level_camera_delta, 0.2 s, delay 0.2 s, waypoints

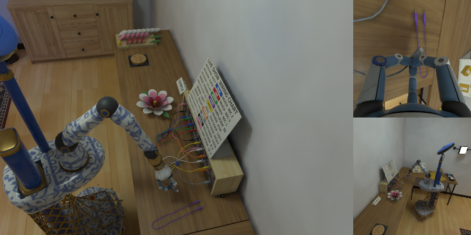R 44 1321 689, 45 83 -34, -20 -27 -94, 1, tips 0 -10 133, 5 2 131, -7 6 133. Base. Camera 1430, 4 74 67, 100 -5 0

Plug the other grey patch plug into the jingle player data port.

R514472505500486498499t500508494i493496494m509492492 B500500500
